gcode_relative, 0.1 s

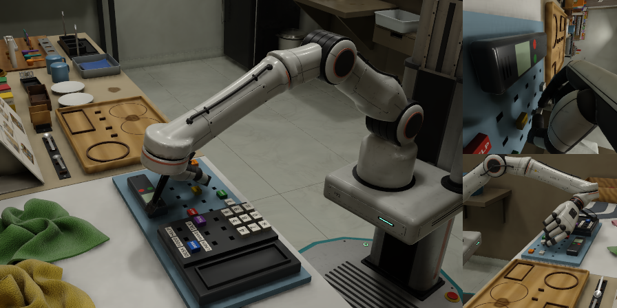R 574 -178 35, -76 -6 -65, 8 -100 -1, 6, tips 25 46 155, 25 84 157, 9 63 89, -14 60 80, -31 59 73. Camera 1193 679 655, -57 -67 -47, -77 64 2

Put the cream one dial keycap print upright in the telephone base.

G91 G1 X0.4 Y-0.3 Z0.1 A0.0 B0.0 C0.0 S0.0
